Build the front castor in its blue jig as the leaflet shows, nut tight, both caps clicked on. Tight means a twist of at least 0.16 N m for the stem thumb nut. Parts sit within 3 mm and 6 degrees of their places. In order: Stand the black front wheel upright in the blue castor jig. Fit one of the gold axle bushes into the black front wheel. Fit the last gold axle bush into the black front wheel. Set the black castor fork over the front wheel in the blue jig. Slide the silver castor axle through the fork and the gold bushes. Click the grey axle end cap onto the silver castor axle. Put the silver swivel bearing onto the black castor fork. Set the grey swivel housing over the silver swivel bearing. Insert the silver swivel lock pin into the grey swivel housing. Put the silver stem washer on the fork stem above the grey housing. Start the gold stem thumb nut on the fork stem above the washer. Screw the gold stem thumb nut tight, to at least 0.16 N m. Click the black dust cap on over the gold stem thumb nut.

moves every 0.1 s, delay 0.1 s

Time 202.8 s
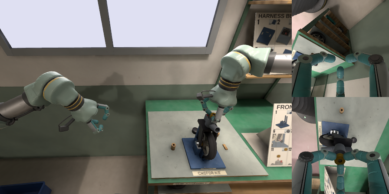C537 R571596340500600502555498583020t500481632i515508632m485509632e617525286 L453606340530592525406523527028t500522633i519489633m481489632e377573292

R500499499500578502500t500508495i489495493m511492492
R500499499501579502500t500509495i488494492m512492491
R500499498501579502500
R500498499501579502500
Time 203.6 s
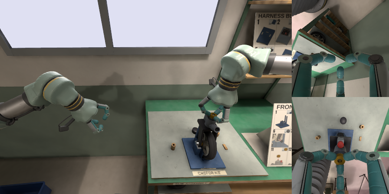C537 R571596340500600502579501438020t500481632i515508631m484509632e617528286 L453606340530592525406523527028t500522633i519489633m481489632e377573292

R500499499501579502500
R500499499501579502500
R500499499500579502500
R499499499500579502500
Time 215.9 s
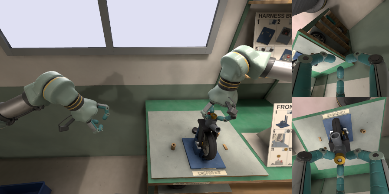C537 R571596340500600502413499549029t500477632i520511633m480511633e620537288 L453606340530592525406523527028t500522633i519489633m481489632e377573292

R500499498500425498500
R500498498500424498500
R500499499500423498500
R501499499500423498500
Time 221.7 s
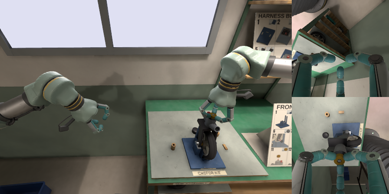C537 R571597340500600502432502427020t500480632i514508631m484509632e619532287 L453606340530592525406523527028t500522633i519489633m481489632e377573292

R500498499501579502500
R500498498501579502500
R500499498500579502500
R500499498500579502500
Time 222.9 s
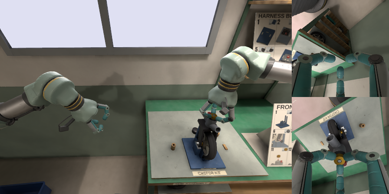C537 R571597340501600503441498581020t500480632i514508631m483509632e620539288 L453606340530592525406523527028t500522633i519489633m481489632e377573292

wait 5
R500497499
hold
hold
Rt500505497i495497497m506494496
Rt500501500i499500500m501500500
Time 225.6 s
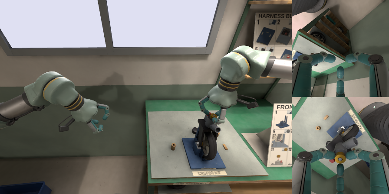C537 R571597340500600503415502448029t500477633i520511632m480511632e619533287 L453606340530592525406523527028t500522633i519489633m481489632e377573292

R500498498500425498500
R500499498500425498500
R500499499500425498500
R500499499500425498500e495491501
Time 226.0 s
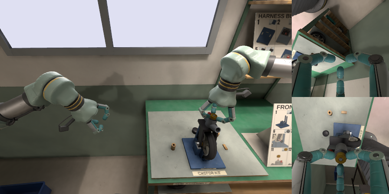C537 R571597340500600503477503403029t500477633i520511632m480511632e619531287 L453606340530592525406523527028t500522633i519489633m481489632e377573292

R500499499500425498500
R500498499500425498500
R500499498500425498500
R500498499500425498500
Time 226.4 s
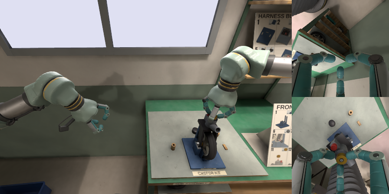C537 R571597340500600503553502415029t500477633i520512632m480511632e618529287 L453606340530592525406523527028t500522633i519489633m481489632e377573292

R501499499500425498500
R501499499500425498500
R501499498500425498500
R500499498500425498500
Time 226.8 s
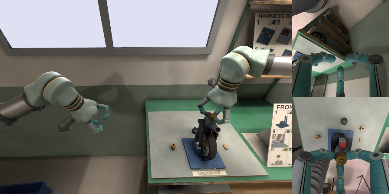C537 R571597340500600503598500478029t500477633i520512632m480511632e617527286 L453606340530592525406523527028t500522633i519489633m481489632e377573292

R500498499500425498500
R500498499500425498500
R500498499499425498500
R500499499499425498500
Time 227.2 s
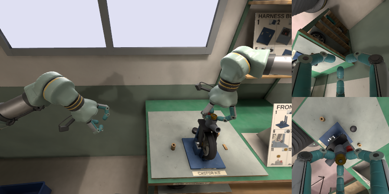C537 R571597340500600503584498554030t500477633i520512632m480511632e617526286 L453606340530592525406523527028t500522633i519489633m481489632e377573292

R500499499499425498500
R500499499500437498500e496495501
R500499499500458499500
hold
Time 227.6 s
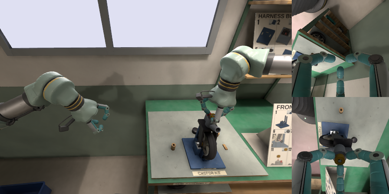C537 R571597340500600503526497597030t500477633i520512632m480511632e616525286 L453606340530592525406523527028t500522633i519489633m481489632e377573292

hold
hold
hold
hold
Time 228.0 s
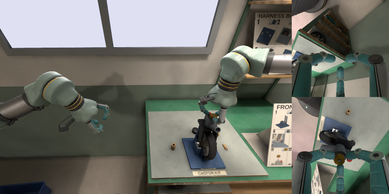C537 R571597340500600502514498599030t500477633i520512632m480511632e616524286 L453606340530592525406523527028t500522633i519489633m481489632e377573292

Rt500505500i496498500m504498500
hold
Rt500505500i496497500m504498500
Rt500499499i496497500m500501500
Rt500501498i498499499m503498498
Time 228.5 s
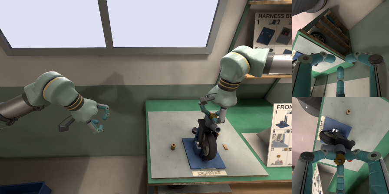C537 R571597340500600502514498599023t500481634i516509632m482511633e616524286 L453606340530592525406523527028t500522633i519489633m481489632e377573293

R500499499t500505496i494497495m508495494
Rt500509495i490495493m512492492
Rt500507496i493496495m509494494
R500498498501512500500t500506497
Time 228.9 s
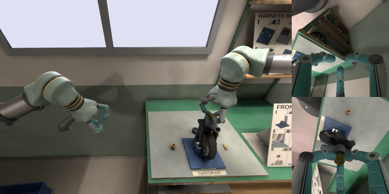C537 R571597340500600502514498599020t500481632i514508631m484510632e616525286 L453606340530592525406523527028t500522633i519489633m481489632e377573292

R500498498501534501500
R500498498501555502500i494497496
R500498499500569502500m508494495
R500498499500569502500
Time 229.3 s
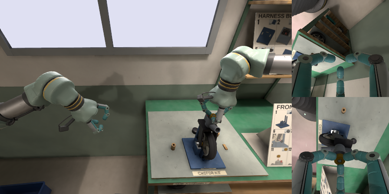C537 R571597340500600503547497588020t500481632i514508631m484510632e617526286 L453606340530592525406523527028t500522633i519489633m481489632e377573292

R500498499500560501500t500507496i492496495m509493494
R500498499500550501500t500508495i491495494m511492493
R500498498500543501500t500507496i492496495m509493494
R500498498501540501500t500506497i493497496m508494495
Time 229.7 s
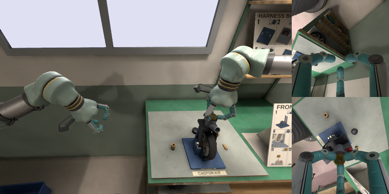C537 R571597340500600502590499543020t500481632i515508631m484510632e617527286 L453606340530592525406523527028t500522633i519489633m481489632e377573292

R500498498501538501500e498500502
R500498499501538501500
R500498499500538501500
R500498499500538501500
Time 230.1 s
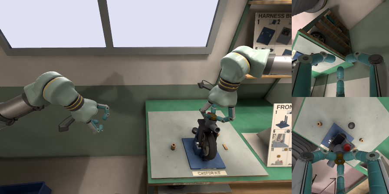C537 R571597340500600503600499504020t500481632i515508631m484510632e617527286 L453606340530592525406523527028t500522633i519489633m481489632e377573292

R499498499500538501500
R500498499501538501500
R500498499501538501500
R500498498501538501500m507493495
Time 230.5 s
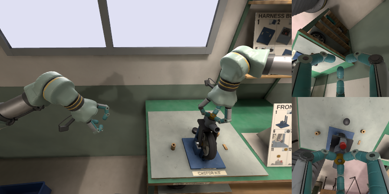C537 R571597340500600503593501465020t500481632i515508631m484510632e617528286 L453606340530592525406523527028t500522633i519489633m481489632e377573292

R500498498500538501500
R500498498500537501500
R500498499500537501500
R500498499500538501500
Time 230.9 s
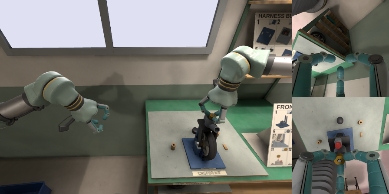C537 R571597340500600502572501431020t500481633i514508631m484510632e618529286 L453606340530592525406523527028t500522633i519489633m481489632e377573292

R500498499500538501500
R500498499500538501500
R500498499501538501500
R500498499501538501500t500508495i492497495m508491494
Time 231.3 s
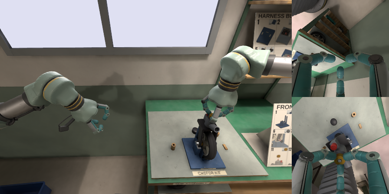C537 R571597340500600502540502408020t500481633i515507631m484510632e618530287 L453606340530592525406523527028t500522633i519489633m481489632e377573292

R500499499500538501500t500509494i490497494m509489493
R500499499500534501500t500510494i488497493m510488492
R500499499500527501500i487498493m509487491e497500503
R500499499500495500500i487499493m509486491
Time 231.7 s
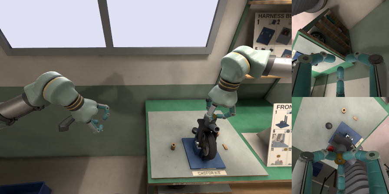C537 R571597340500600502503502400020t500481632i516505631m485513632e618531287 L453606340530592525406523527028t500522633i519489633m481489632e377573293

Ri487500493m508485491
hold
hold
hold
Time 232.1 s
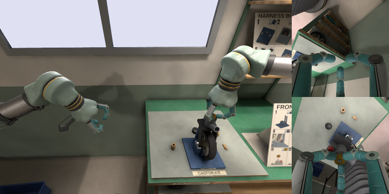C537 R571597340500600502511502401020t500481632i515506631m484512632e618530287 L453606340530592525406523527028t500522633i519489633m481489632e377573293

R499499499500510500500i488500493m510485490
R499499499500519500500
R500499499500520500500
hold
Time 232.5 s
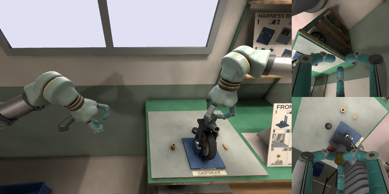C537 R571597340500600502501502400020t500481632i515506631m484512632e618530287 L453606340530592525406523527028t500522633i519489633m481489632e377573293

R500499499
Ri487501494m509483490
hold
hold
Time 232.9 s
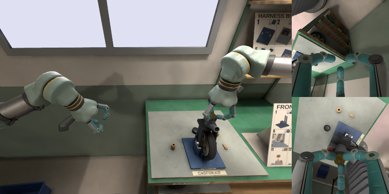C537 R571597340500600502493502400020t500481632i515506631m484512632e618530287 L453606340530592525406523527028t500522633i519489633m481489632e377573293

Rt500507496i491501496m509490493
Rt500502499i498498499m502495498
Rt500499500i502498500m499500500
Rt500498500i503499500m498501500
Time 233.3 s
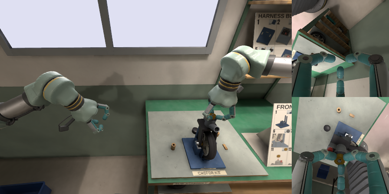C537 R571597340500600502493502400021t500480633i515508632m484512632e618530287 L453606340530592525406523527028t500522633i519489633m481489632e377573293

Rt500497500i503500500m496501500
Rt500496500i503501500m496502500
Rt500489500i512508500m490505501
Rm491503500
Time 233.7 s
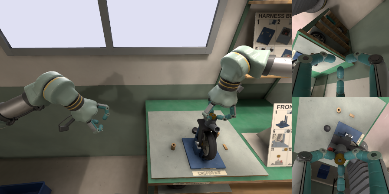C537 R571597340500600502493502400032t500475633i520510632m479514633e618530287 L453606340530592525406523527028t500522633i519489633m481489632e377573292

Ri508506501
hold
R500498498
R500493498500499500500i500501500
R499487499500498500500
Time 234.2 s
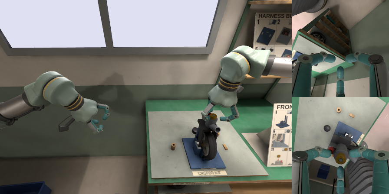C537 R571597340500600502493502400048t500468633i528515633m472516632e618530287 L453606340530592525406523527028t500522633i519489633m481489632e377573292

R497477504499497502500
R495471512498496504500
R493477527496495506500
R493490541494495508500
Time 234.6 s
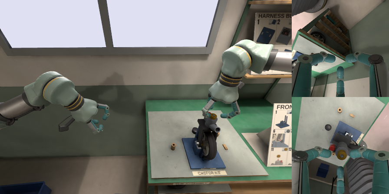C537 R570590342498600501496501400048t500468633i528516633m472516632e616527288 L453606340530592525406523527028t500522633i519489633m481489632e377573293

R496513548495495507500
R501532548496497505500
R506547542498498503500
R509556535
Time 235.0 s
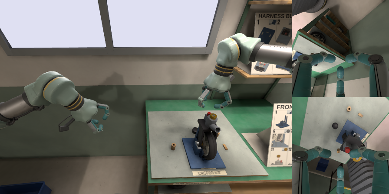C537 R569594356491599495501495400048t500468633i528516633m472516632e607533298 L453606340530592525406523527028t500522633i519489633m481489632e378573292

R509561527
R508565519501499501500
R507568512500499502500
R506569505
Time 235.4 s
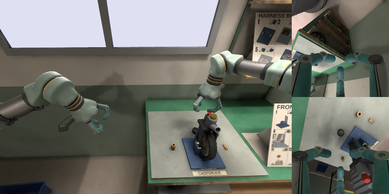C537 R571613365490599494502494400048t500468633i528516633m472516632e603545304 L453606340530592525406523527028t500522633i519489633m481489632e377573292

R505568500500499502500
R504565496500499502500
R504557494
R503546494
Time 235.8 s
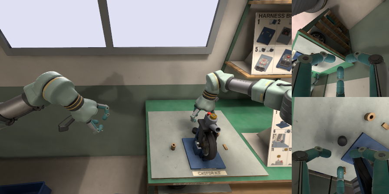C537 R573634366488599493503493400048t500468633i528516633m472516632e603558305 L453606340530592525406523527028t500522633i519489633m481489632e377573292

R502530495500500501500
R501516497
hold
R500501499500500500500
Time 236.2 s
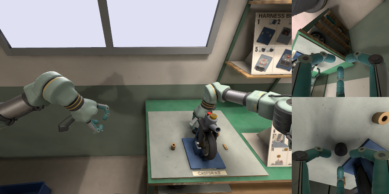C537 R573644365487599492503493400048t500468633i528516633m472516632e603563305 L453606340530592525406523527028t500522633i519489633m481489632e377573292

hold
hold
R502508498
R503517498
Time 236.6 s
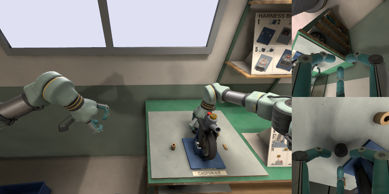C537 R573644365487599492503493400048t500468633i528516633m472516632e602563305 L453606340530592525406523527028t500522633i519489633m481489632e377573292

R503524497
R501523498
R501516498
hold
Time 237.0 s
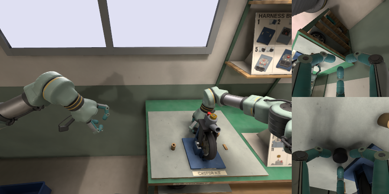C537 R574651365487599492503492400048t500468633i528516633m472516632e601568306 L453606340530592525406523527028t500522633i519489633m481489632e377573292

hold
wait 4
R500499498
hold
hold
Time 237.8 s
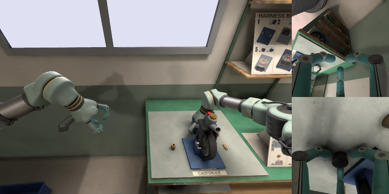C537 R574653364487599492503493400048t500468633i528516632m472516632e601569306 L453606340530592525406523527028t500522633i519489633m481489632e377573292

Rt500504500i496498500m504498500
Rt500511500i491495500m510494500
Rt500502500i497498499m503498499
Rt500505497i492495496m508495496
Rt500506496i491494494m509494494
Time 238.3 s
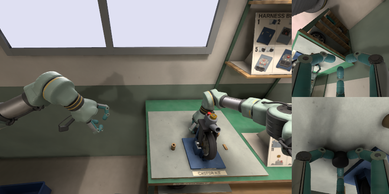C537 R574653364487599492503493400035t500474632i522513631m478513632e601569306 L453606340530592525406523527028t500522633i519489633m481489632e377573292

Ri491495496m509495496
Rt500505499i494497498m506497498
R500492499
R500483499
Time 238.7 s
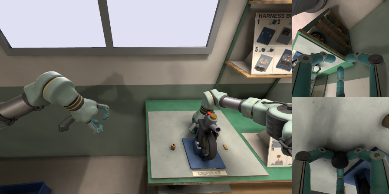C537 R574653364487599492503492400032t500475632i521512631m479512631e601569306 L453606340530592525406523527028t500522633i519489633m481489632e377573292

R500469499t500504498
R500455498
R500441498
R500430498499499500500
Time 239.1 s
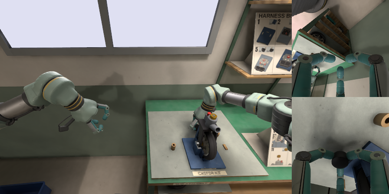C537 R574642364487599492503493400032t500475632i521512631m479512631e604561305 L453606340530592525406523527028t500522633i519489633m481489632e377573292

R500424498
R500422498499498500500
R500421498500498500500
R500421497500496500500
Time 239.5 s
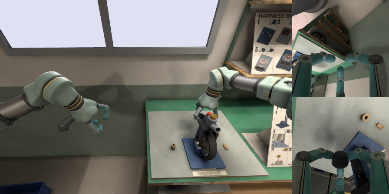C537 R574619365487599492505492400032t500475632i521512631m479512631e605548303 L453606340530592525406523527028t500522633i519489633m481489632e377573292

R499421491500490500500
R498425484501482500500
R497437472501470500500
R497452463502460499500
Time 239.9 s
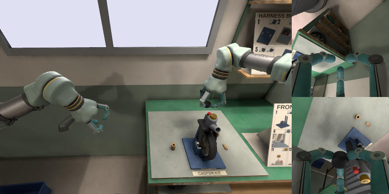C537 R573596361488599491520493402032t500475632i521512631m479512631e605534299 L453606340530592525406523527028t500522633i519489633m481489632e377573292

R496470456502453499500
R496483453502450499500t500505497i493496496
R496492453501450499500t500504498i494496497
R496497457501452499500i493496496m507497497
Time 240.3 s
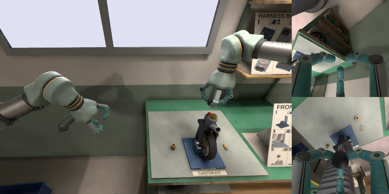C537 R572588348495599489565495424032t500475632i521512631m479512631e610527293 L453606340530592525406523527028t500522633i519489633m481489632e377573292

R497505467501462499500t500505497m508496496
R498511478500473499500m507497497
R499511488t500504498i494496497m506497498
hold
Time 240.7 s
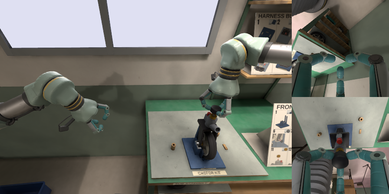C537 R571591340500599489587494450032t500475632i521512631m479512631e613526290 L453606340530592525406523527028t500522633i519489633m481489632e377573293

R500503498
hold
hold
hold
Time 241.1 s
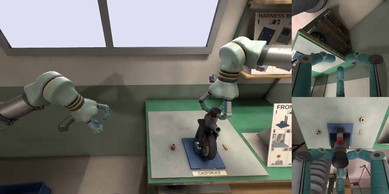C537 R571592340500599489588494452032t500475632i521512631m479512632e613527290 L453606340530592525406523527028t500522633i519489633m481489632e377573292

R500502499500500501500
R500506499
R500510499
R500511499501500500500
R500510499
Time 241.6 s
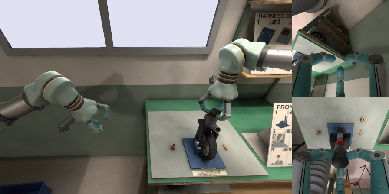C537 R571594340500599488588495452032t500475632i521512631m479512632e614528290 L453606340530592525406523527028t500522633i519489633m481489632e377573292

R500509499
R500508499
R500507499
R500506499
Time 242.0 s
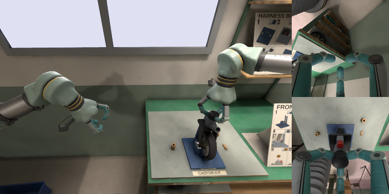C537 R571597340500599489588495452032t500475632i521512631m479512632e614530290 L453606340530592525406523527028t500522633i519489633m481489632e377573292

R500505499
R500507499i492496496m507496496
R500508499t500505498i491495496m508496496
Rt500506498i490494495m509495496
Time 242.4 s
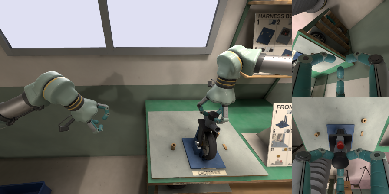C537 R571598340500599490588495452032t500475631i521512631m480512631e615531291 L453606340530592525406523527028t500522633i519489633m481489632e377573293

Ri491494495
Rt500506498
hold
R501506498
hold
Rt500504498i493495497m507496497
R501503499t500501499i497498499m503499499
R501499499500500500500t500499500i501500500m500500501
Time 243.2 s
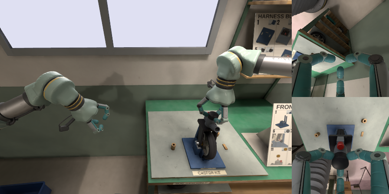C537 R571598340500600490588496452032t500476631i520513630m479512630e615531291 L453606341530592525406523527028t500522633i519489633m481489632e378573293

R501493499t500498500i502501500m499501500
R500486499t500496500i503502500m498501500
R500475499t500495501i504502500m497502500
R500464498t500493504i506503504m493504504
